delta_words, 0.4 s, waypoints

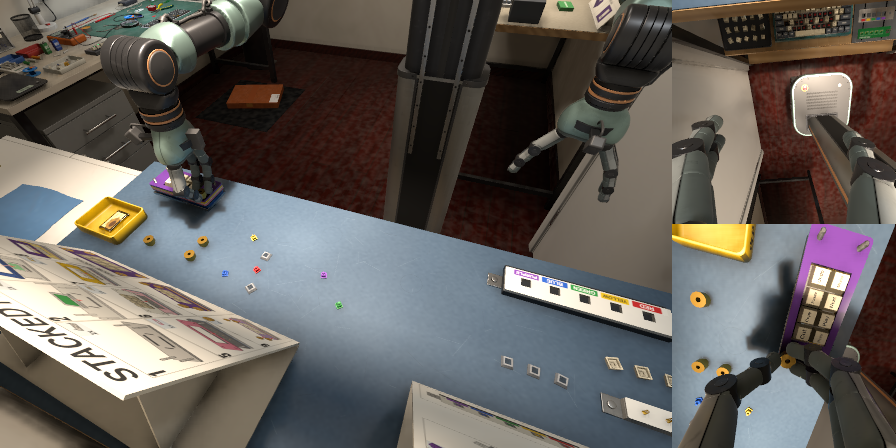R -274 424 470, 0 100 0, 12 0 99, 6, tips 0 -11 145, 12 11 146, -12 13 147. L 389 409 466, 0 100 1, -87 -1 49, 126, tips 0 75 145, 12 -74 147, -12 -74 147. Base. Camera 471, -2 75 67, 100 3 0

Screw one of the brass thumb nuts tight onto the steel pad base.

R near 1 tipaway 0 open 7t500496500i500504501m500504500 L right 0 B500500500
